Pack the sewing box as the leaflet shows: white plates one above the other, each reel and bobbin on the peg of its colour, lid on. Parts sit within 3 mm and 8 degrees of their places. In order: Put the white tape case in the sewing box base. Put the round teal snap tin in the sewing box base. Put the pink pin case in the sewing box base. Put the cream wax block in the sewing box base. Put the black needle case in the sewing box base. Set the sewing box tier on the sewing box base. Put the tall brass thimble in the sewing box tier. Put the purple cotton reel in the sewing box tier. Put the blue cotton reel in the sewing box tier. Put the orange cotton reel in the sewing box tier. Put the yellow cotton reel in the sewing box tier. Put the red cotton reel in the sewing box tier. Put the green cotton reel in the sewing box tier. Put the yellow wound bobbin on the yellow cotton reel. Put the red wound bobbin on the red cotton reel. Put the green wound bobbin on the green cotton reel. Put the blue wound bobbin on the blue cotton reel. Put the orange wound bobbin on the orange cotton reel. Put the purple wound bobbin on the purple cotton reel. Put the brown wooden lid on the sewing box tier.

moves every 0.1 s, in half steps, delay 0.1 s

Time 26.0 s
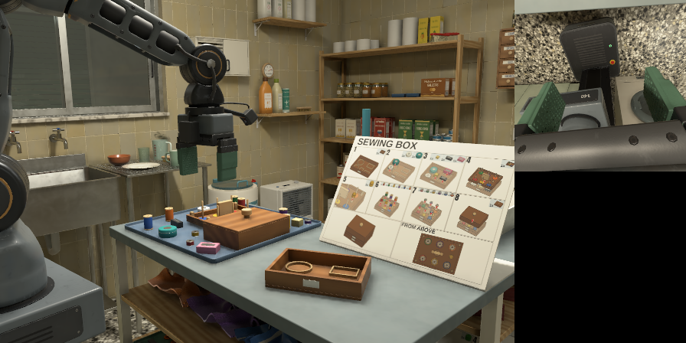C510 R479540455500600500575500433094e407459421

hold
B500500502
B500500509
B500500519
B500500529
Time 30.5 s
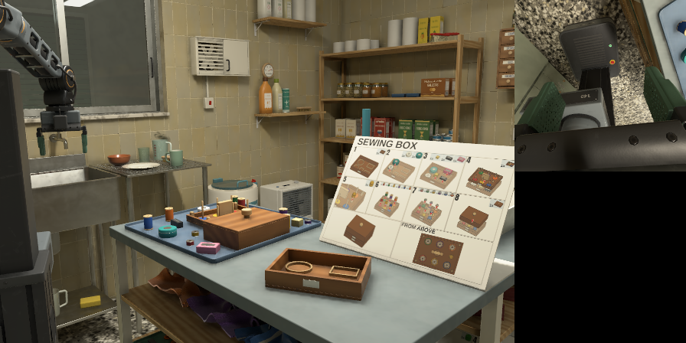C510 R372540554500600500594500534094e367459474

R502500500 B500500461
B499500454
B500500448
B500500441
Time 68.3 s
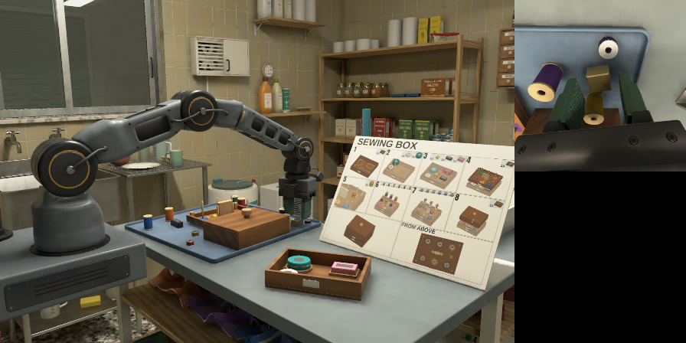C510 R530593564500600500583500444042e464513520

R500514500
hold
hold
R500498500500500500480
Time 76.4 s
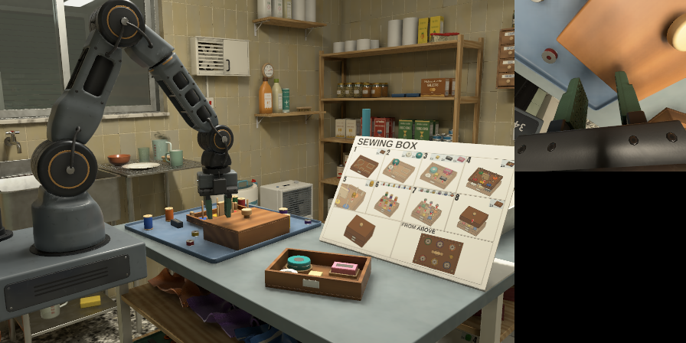C510 R473579531501600500596499527035e427466498

R432500584502478502500
R430500585502478502500
R432500584500478500500
R433502586500478500500
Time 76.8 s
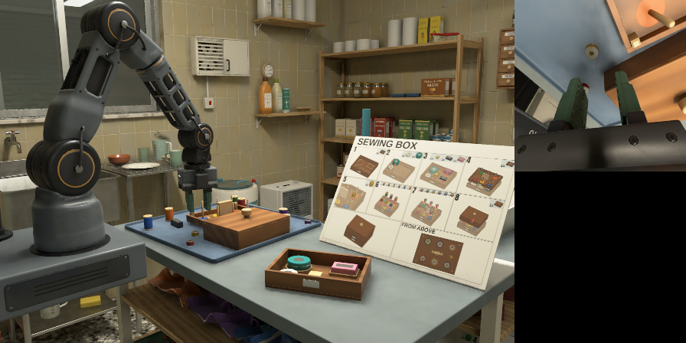C510 R458579549500600500590500543035e422467505

R432508584500478502500
R435516579502480502500
R451528559502484502500
R471534537500488502500
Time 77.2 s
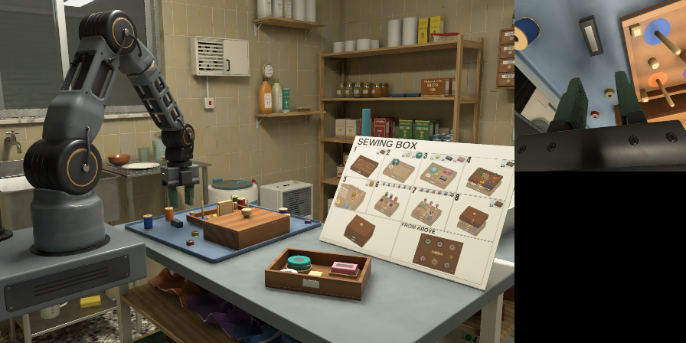C510 R444582566501600500583500556035e419470515

R488524519500492502500
R495510507
R500500500502500500500
hold
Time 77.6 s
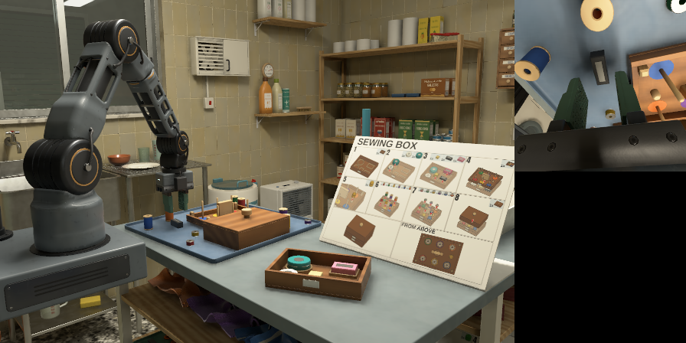C510 R441586569500600500580500560035e419472518

R500500502
R500502502
R500514502
R500526502
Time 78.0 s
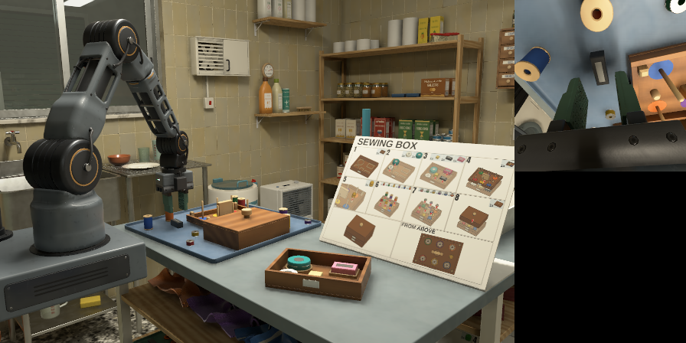C510 R441586569500600500580500560035e420472518

R500532502
R500532500
R500530500
R500526500
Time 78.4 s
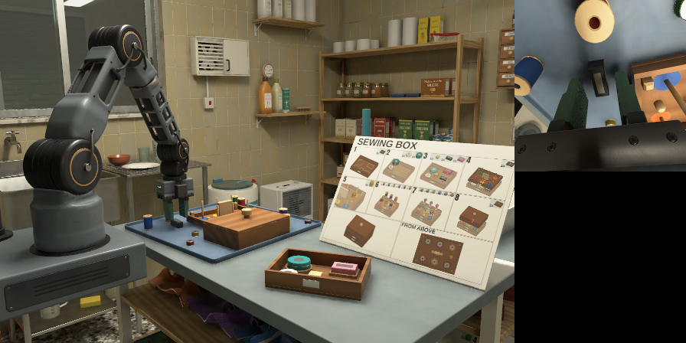C510 R441593569500600500580500560035e421476523

R500516500
hold
hold
R500500500500500500479
hold
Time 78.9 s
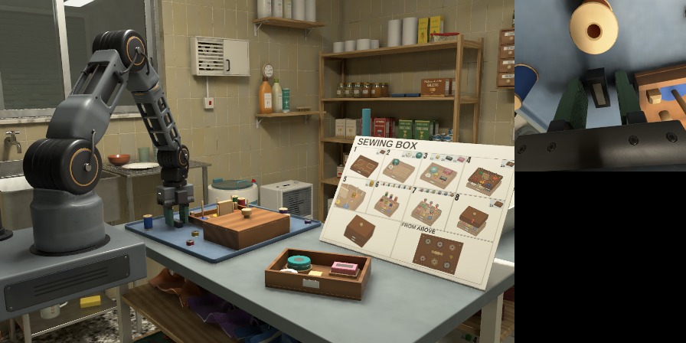C510 R441596570500600500580500560035e422477524

hold
hold
hold
hold
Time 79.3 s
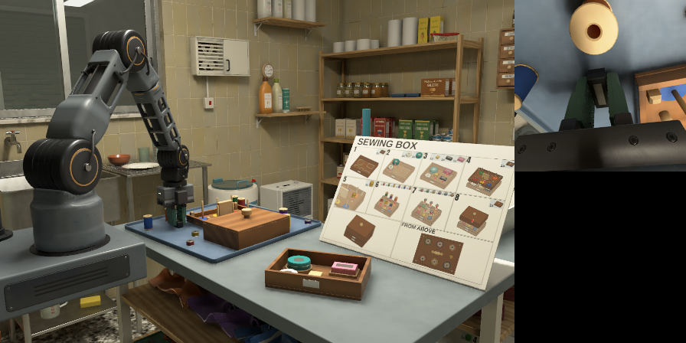C510 R441596570500600500580500560018e422477524

hold
hold
R502476498
R505452495500498500500
R520432477500494500500
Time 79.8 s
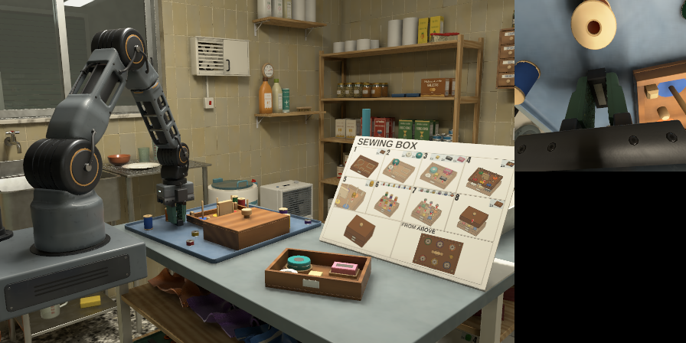C510 R442591569500600500580500560018e421474521

R536428459500490500500
R553438442498490500500
R565456429498490500500
R571474421498488500500
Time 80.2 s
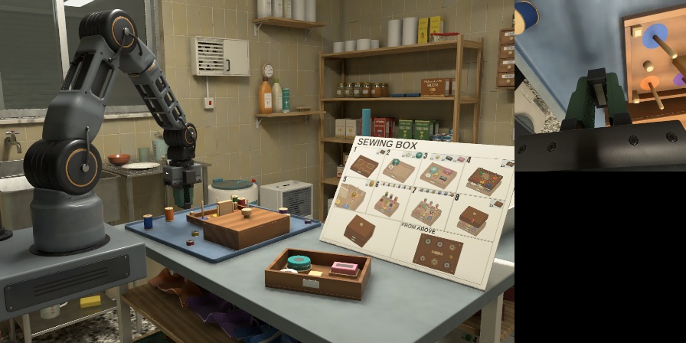C510 R452578558500600500575500566018e421467508

R572484417500488500500
R572494417500490498500
R574500417498490498500
R577500418498488498500
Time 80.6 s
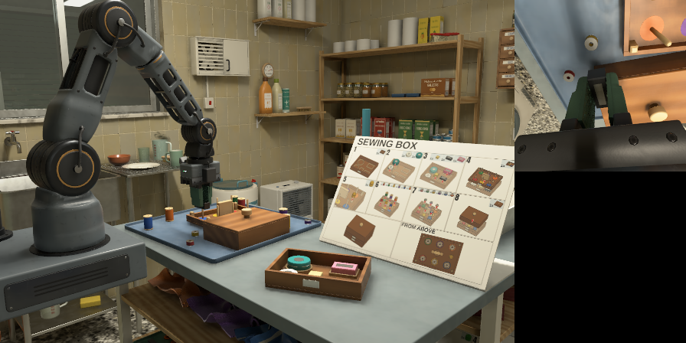C510 R468576540500600500570500572018e425465499

R577500418500488498500
R575500419500490498500
R575502419500490500500
R575502419498488500500
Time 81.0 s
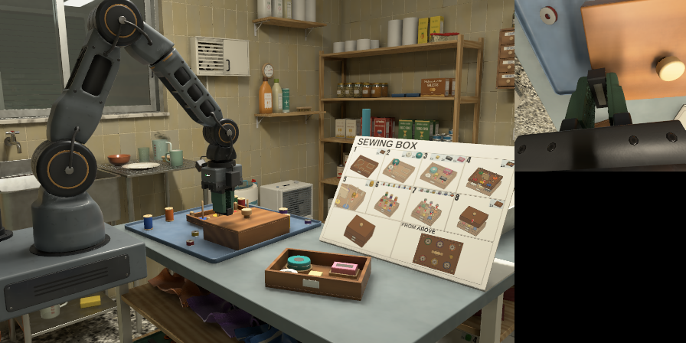C510 R484576523500600501564500577018e431466494

R576502416498488498500
R576502416500490498500
R577502418500490500500
R577502418498488500500
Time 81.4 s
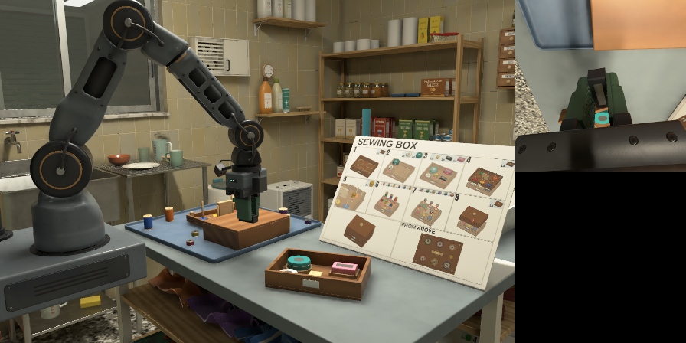C510 R500576505500600501557499582018e439469488

R576502416498488498500
R574500417500490498500
R575500419500490498500
R577502418500488500500
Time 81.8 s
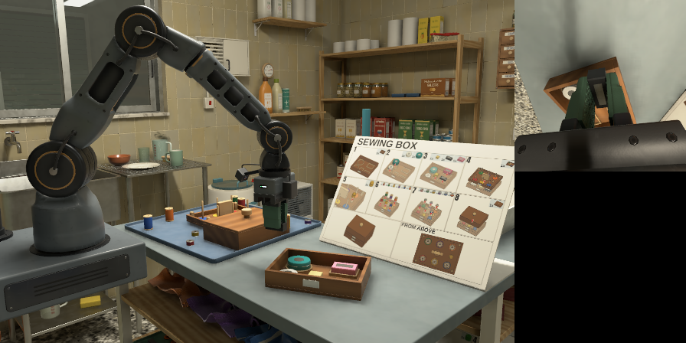C510 R515576487500600500550499586018e448474482

R578504416500488500500
R577506418500490498500
R575510419498490498500
R573520421498490498500
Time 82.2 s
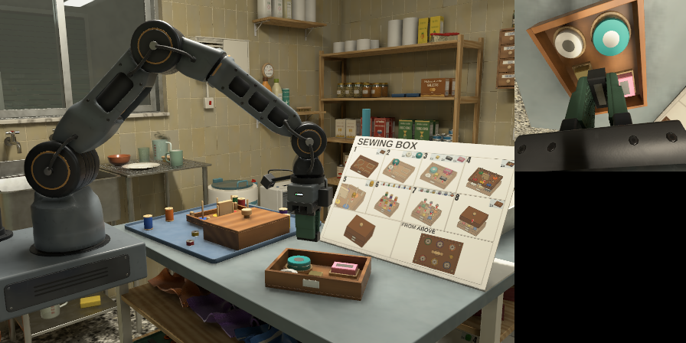C510 R532576470500600500543500590018e459483474

R568532426500490498500
R550542446500490498500
R528546469
R512532489500496498500
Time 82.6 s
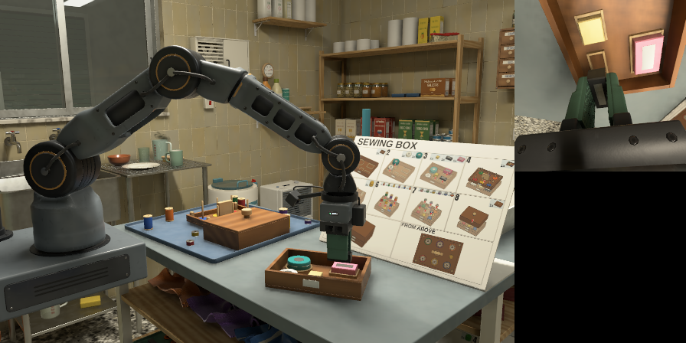C510 R542584458501600500537500593018e467495469

R503512497500498500500
hold
hold
R500506502
R500512502
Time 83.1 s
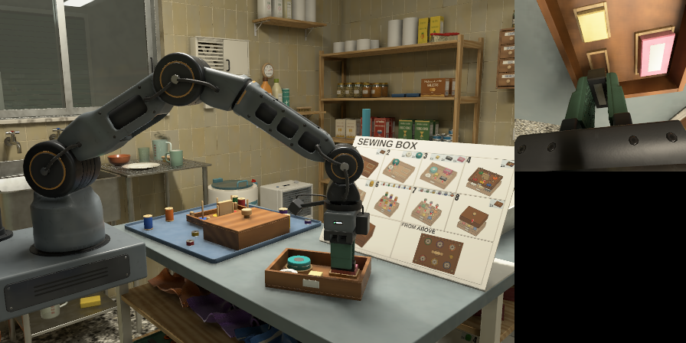C510 R543586458501600500536500593018e468496468

R500520500
R500526500
R500528500
R500526500
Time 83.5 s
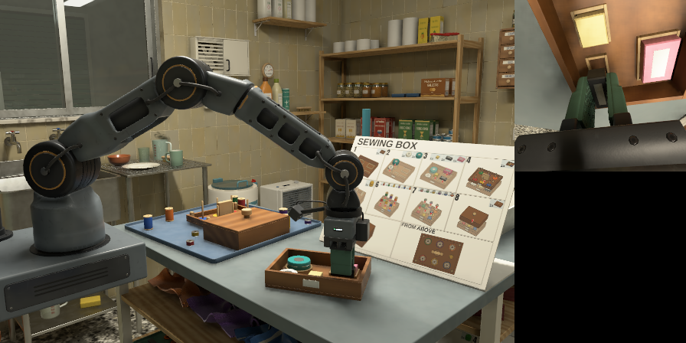C510 R543591458501600500536500593018e470499468

R500518500
R500512500
R500510500
R500510500
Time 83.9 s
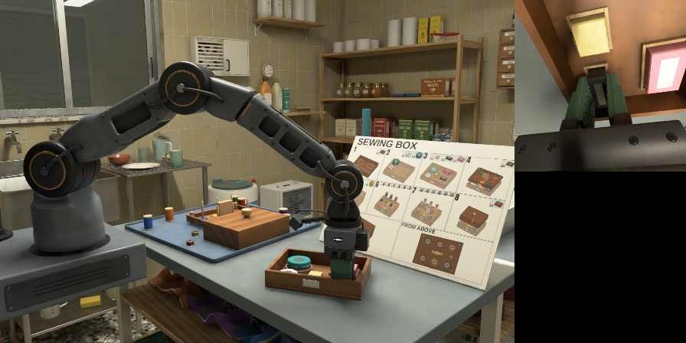C510 R543594458501600500536500593018e471500468

R500506500
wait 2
R500500500500500500510
R500500500500500500506
hold
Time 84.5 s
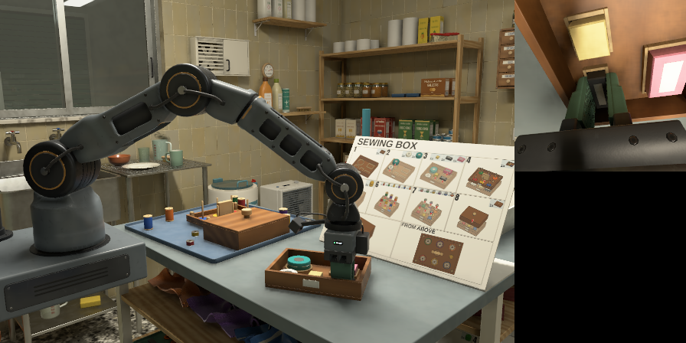C510 R543595458501600500536500593018e471501468

hold
hold
hold
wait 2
R500476500
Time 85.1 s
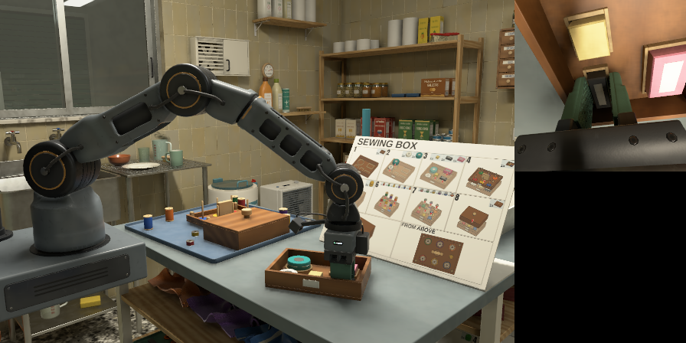C510 R543595458501600500536500593024e471501468

R498450502500504500500
R491424516500518500500
R482416532500534500505
R469424558500542500500
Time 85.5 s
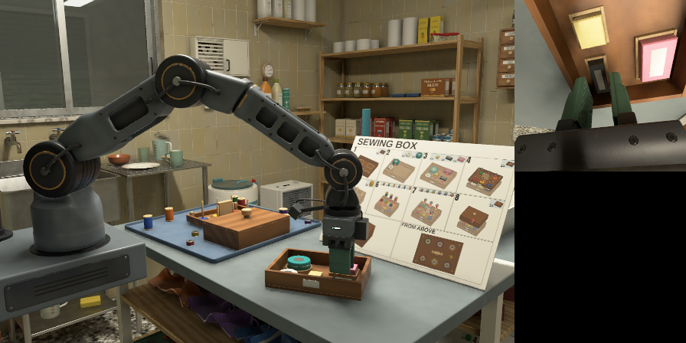C510 R542584460501600500545500589024e466492470

R458444579500544500500
R452464592500544500500
R447478597500544502500
R446490600500544502500
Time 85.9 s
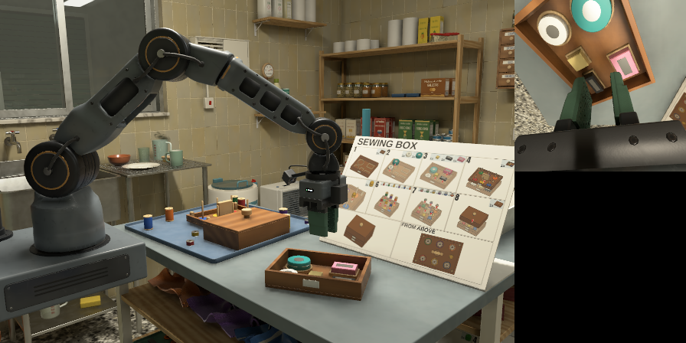C510 R532573477501600500571499571029e457481479

R448496599500544500500
R448498599500544500500
R446498600500544502500
R445500598500544502500
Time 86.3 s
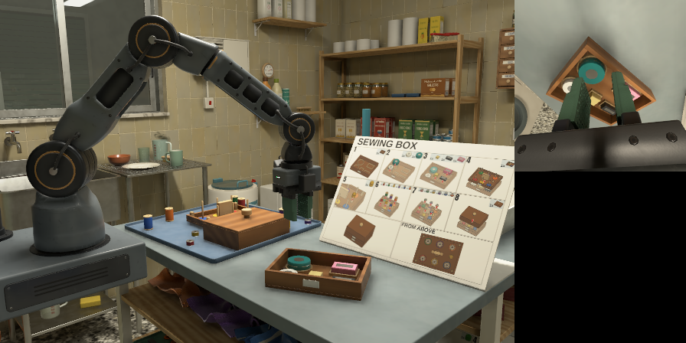C510 R521572498501600499590500544029e449475487

R447502597500544500500
R448500599502544500500
R448500599502544500500
R448500599500544500500
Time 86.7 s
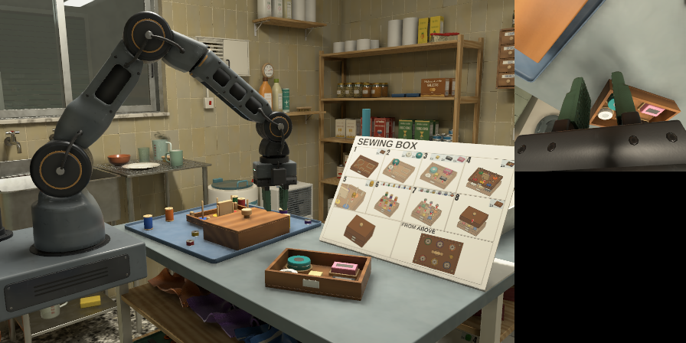C510 R509572519501600500599499512029e443473495

R447502597500544502500
R447500597502544502500
R447500597502544500500
R448500601500544500500
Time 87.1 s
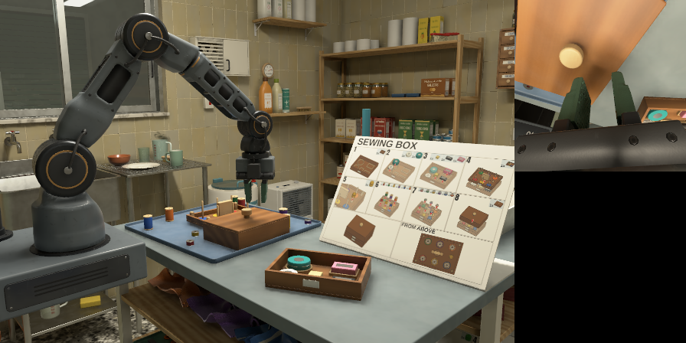C510 R498572540500600500598500480029e439473503

R450500599500544500500
R448500599502546500500
R447502597502544500500
R449508597502544502500
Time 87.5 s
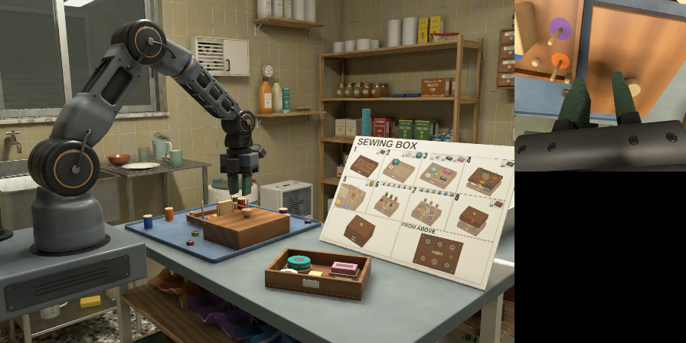C510 R486572561501600500586499449029e436475513

R452514592500542502500
R464526569500536500500
R476534542502526500500
R490526521502514500500
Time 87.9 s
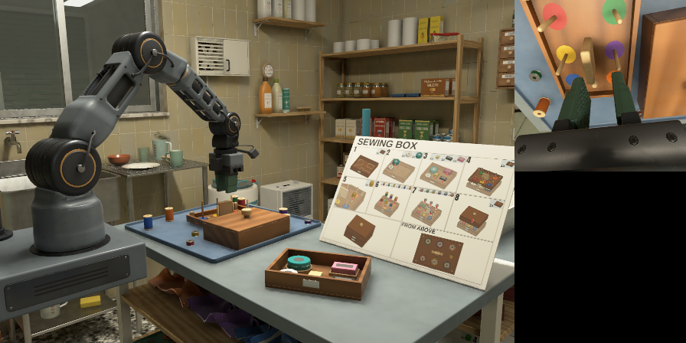C510 R477576578500600499568499427029e435481522

hold
hold
hold
hold
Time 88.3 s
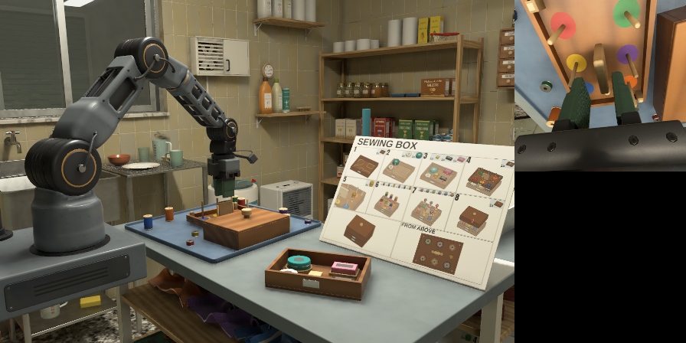C510 R476578580500600500565500424029e435481523

R502512498
R502528498500502500500
R502544498
R500550500
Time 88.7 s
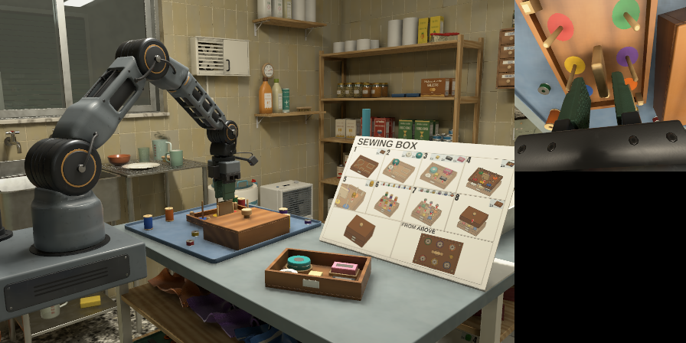C510 R477582580500600500565500424029e436484524

R500544500
R500532500
R500516498
hold
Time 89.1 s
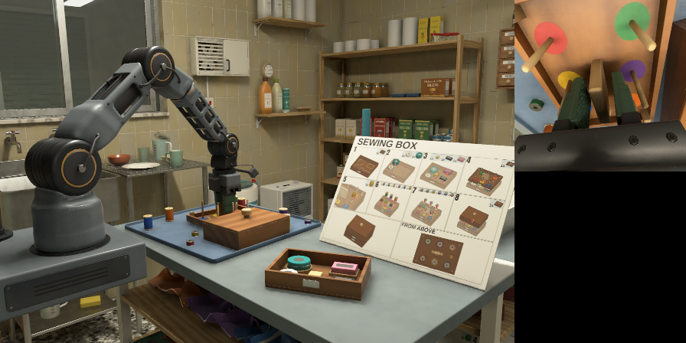C510 R477590580500600500565500424029e438487527

hold
R500500500500500500472
hold
hold
hold
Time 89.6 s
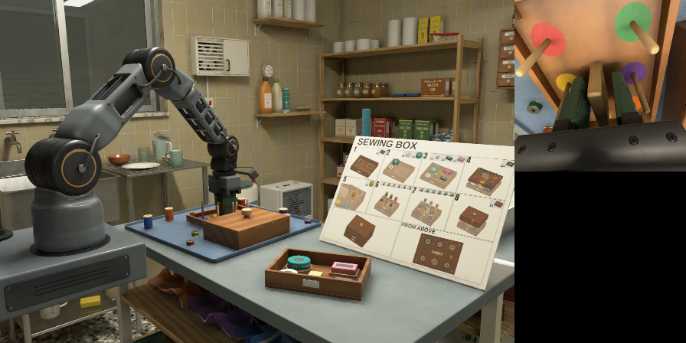C510 R476591579500600500565500424024e438487526

hold
hold
hold
R500500500500500500500
hold
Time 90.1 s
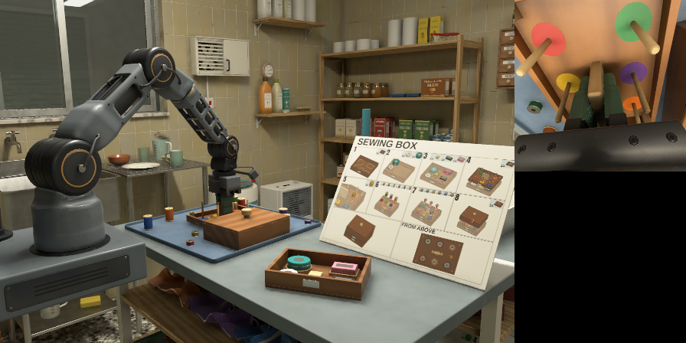C510 R476591579500600500565500424012e438487526

hold
R500476500
R500448500500498500500
R503416495500492500500
R509402484500482500500
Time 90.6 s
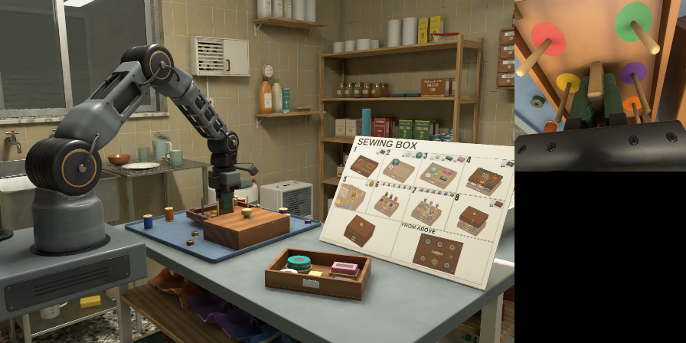C510 R476584579500600500566500425012e435482523

R525414456500468500500
R539438426500456500500
R548462408500450500500
R550476401498450500500
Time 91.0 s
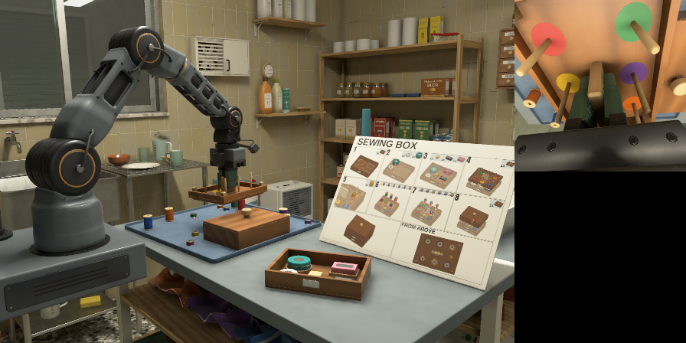C510 R483567568500600501583500445012e434474512

R552488399498450500500
R552494399500450500500
R552498399500450500500
R552498399498450500500
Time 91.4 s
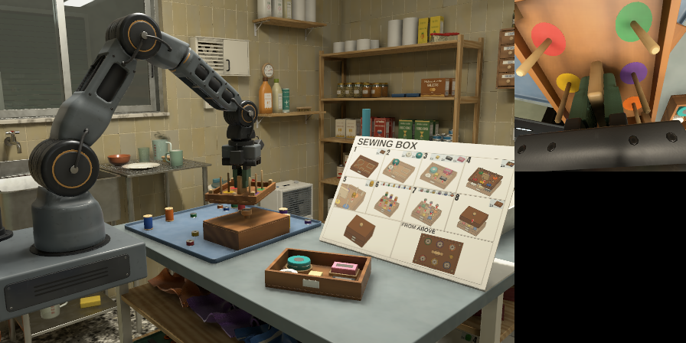C510 R494565546500600501598500479012e436471502

R554498398498450500500
R554500398500450500500
R554500398500450498500
R552500399500450498500
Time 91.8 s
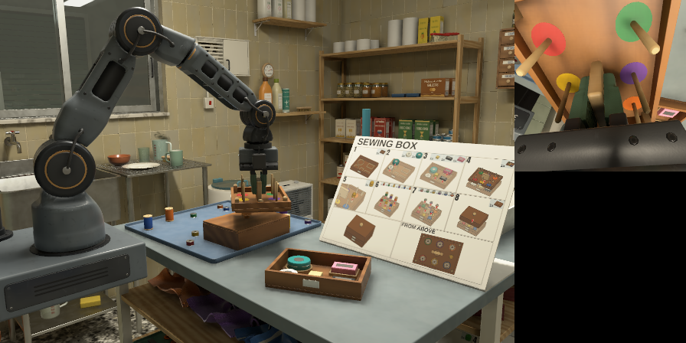C510 R505565525500600500599500517012e440471494

R552498399500450500500
R554500398500450500500
R554500400500450498500
R552502399498450498500
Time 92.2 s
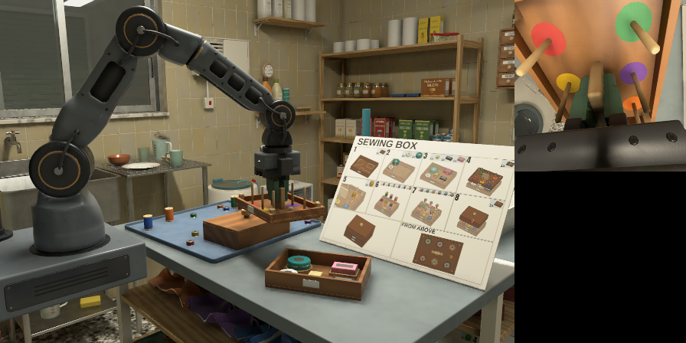C510 R516565503500600501585500552012e446473486

R550508401498450500500
R552516401500450500500
R551530405500450500500
R545544415500452498500
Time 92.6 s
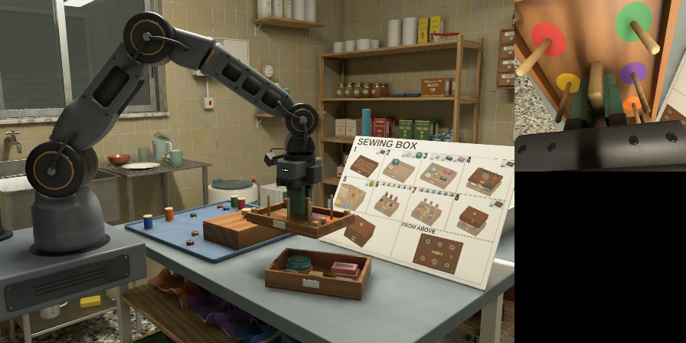C510 R528568482500600500561500580012e454479478

R530554440500460498500
R518552468500470500500
R506532491500484500500
hold
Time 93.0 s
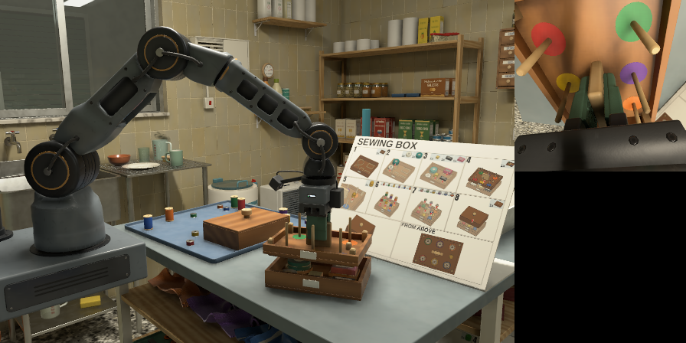C510 R533579471500600500537500593012e461485475

R500498500
hold
hold
R500504500
R500508500
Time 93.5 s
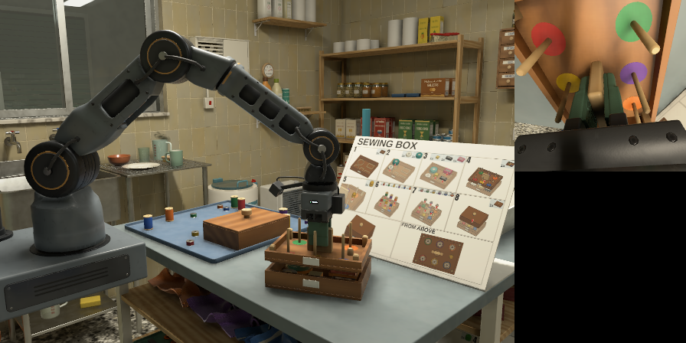C510 R533579471500600500537499593012e461485475

R500514500
R500514500
R500512500
R500510502
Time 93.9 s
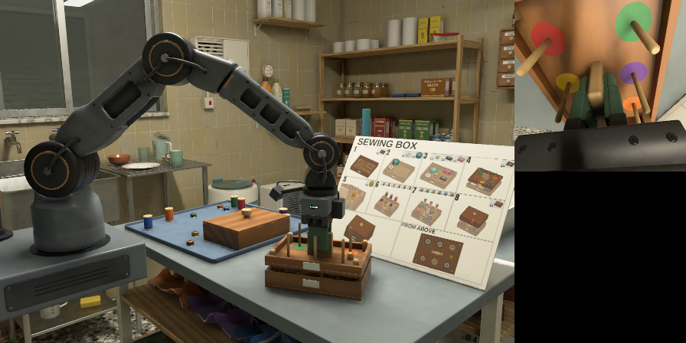C510 R533582471500600500537500593012e462487474

R500508502
R500506500
hold
hold
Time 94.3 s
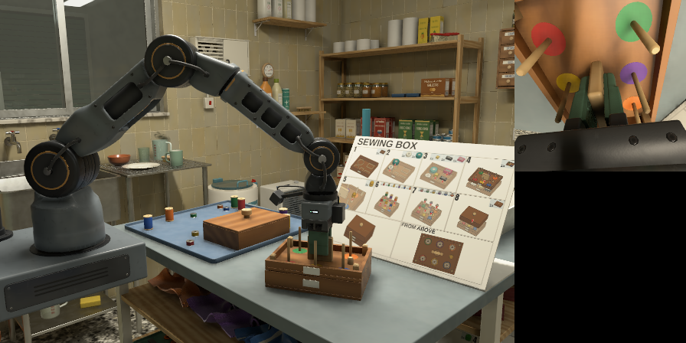C510 R534584471501600500537500593012e463487474

R498502500500498500510
R498502500500498500506
R500502500500500500500
hold
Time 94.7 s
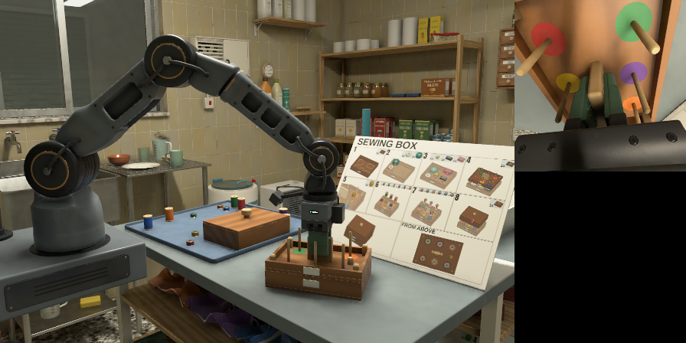C510 R533584471501600500536500593012e463487475

hold
hold
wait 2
R500478500
R498452500
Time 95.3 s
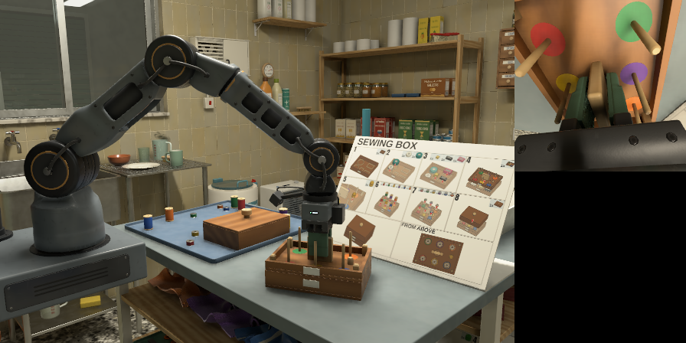C510 R533584471501600500536500593018e462487475

R499426504
R497414513500502500505
R493428544500506500500
R486454577500508500500
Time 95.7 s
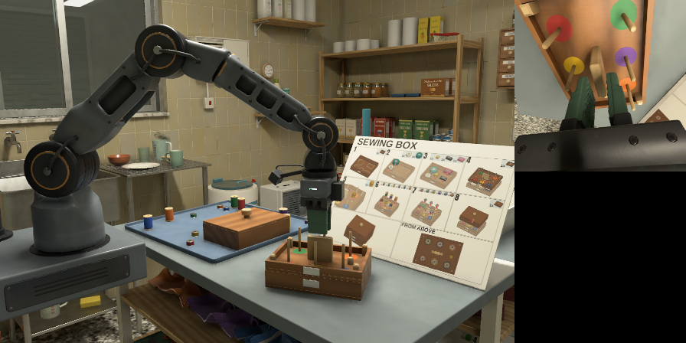C510 R533568473501600500537499593018e456480477

R482478598500510502500
R481490604500510502500
R481496602500510500500
R481498602500510500500
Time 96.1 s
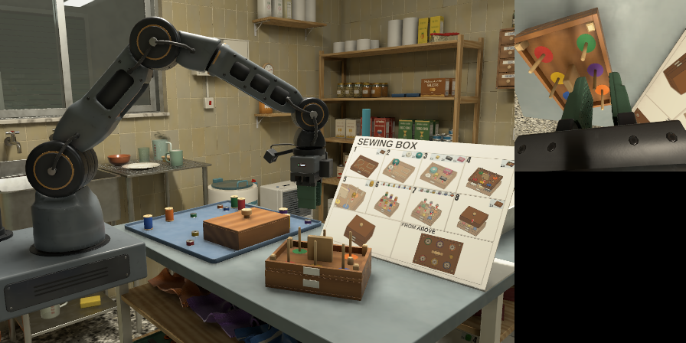C510 R529564494500600500544500590023e452477485

R479500603500510500500
R479502605500510500500
R481502602500510500500
R481500602500508502500
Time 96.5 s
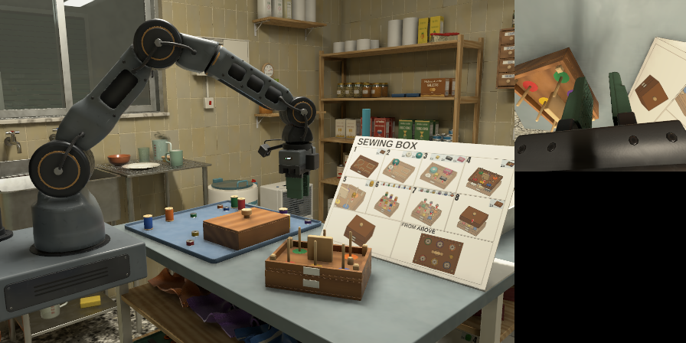C510 R525564516501600499551500586023e451478494

R481500602502508502500
R481502602502510500500
R481508602500510500500
R481516602500510500500
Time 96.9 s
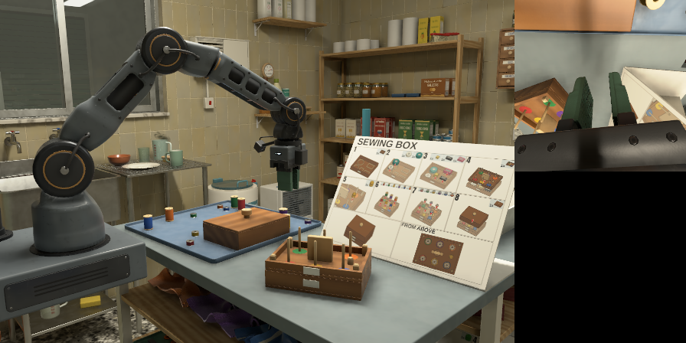C510 R520564538500600500557500582023e451482504

R483530600500510500500
R483542592502510500500
R486562577502510500500
R490574557502508500500
